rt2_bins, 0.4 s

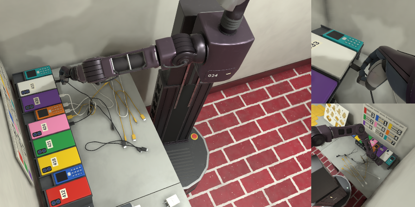R -183 -600 90, 8 -42 -91, -98 -18 0, 0, tips 14 30 90, 16 43 92, 5 37 55, -9 34 51, -18 34 45. Base. Camera 795 -532 1450, -49 22 -84, 22 97 12

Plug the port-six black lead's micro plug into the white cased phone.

0 129 125 128 128 128 128 255 128 128 128 128 128 128 128 129 126 128 129 127 128 129 128 128 128 128
